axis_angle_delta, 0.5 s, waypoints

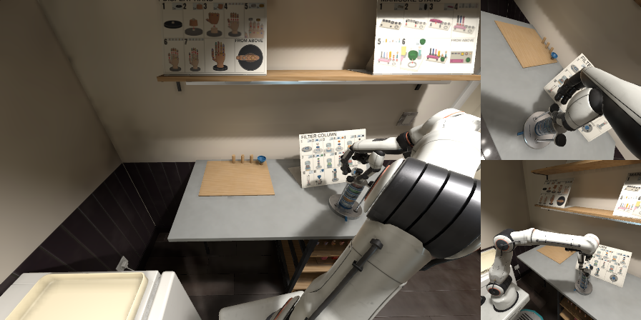R 455 -411 1124, 4 -1 -100, 93 36 3, 31, tips 21 41 176, 34 92 178, 9 93 178, -14 57 94, -30 55 85. Base. Camera 27 139 1553, 81 -14 -57, -17 -99 0

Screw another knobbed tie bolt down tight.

position: 0.1 0.0 -1.8; rotation: 0.31 0.10 0.95 3.7; gripper: 3.0; thumb: 0.0 0.0 0.0; middle: 0.0 0.0 0.0; ring: 0.0 0.1 0.0; little: 0.0 0.0 0.0
base: 0.0 0.0 0.0
